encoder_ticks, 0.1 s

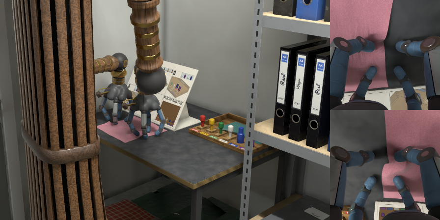R joints -40 14 -29 73 4 -89 12, 344 222 20, 2 -8 -100, 57 82 -6, 65, tips 0 -44 179, 41 -2 178, -1 41 178, -44 0 179. L joints 11 -22 18 107 2 -85 -62, 302 448 20, -2 8 -100, -83 55 6, 65, tips 0 44 179, 42 0 178, -1 -41 178, -44 0 179. Torso joints 604. Base. Camera -583 -1586 841, 46 82 -33, 87 -49 1
1594,2208,1719,2878,2096,1034,2186,65,0,-44,179,41,-2,178,-1,41,178,-44,0,179,2177,1796,2249,3267,2074,1085,1347,65,0,44,179,42,0,178,-1,-41,178,-44,0,179,604,0,0,2048

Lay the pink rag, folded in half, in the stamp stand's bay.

1592,2211,1718,2870,2098,1039,2187,57,0,-36,179,36,1,179,0,35,179,-37,0,179,2176,1798,2248,3262,2072,1086,1348,59,0,37,179,37,-1,179,1,-36,179,-36,0,179,603,0,0,2048
